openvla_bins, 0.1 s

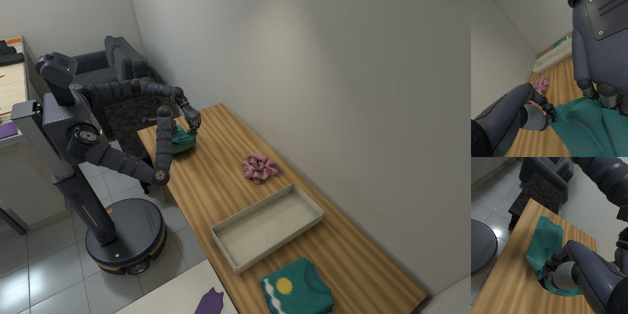R -370 -109 1424, 8 80 59, -29 -55 79, 0, tips 14 40 124, 22 51 126, 2 50 125, -13 47 122, -28 49 109. L -244 -160 1478, 10 82 56, -72 -32 61, 0, tips 15 -38 125, 21 -51 126, 9 -51 126, -13 -47 121, -28 -49 109. Base. Camera 1896, 0 -72 -69

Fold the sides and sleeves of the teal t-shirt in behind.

123 121 131 126 129 127 0 128 128 128 128 128 128 128 128 128 128 128 128 128 128 128 123 121 131 126 129 127 0 128 128 128 128 128 128 128 128 128 128 128 128 128 128 128 128 128 128
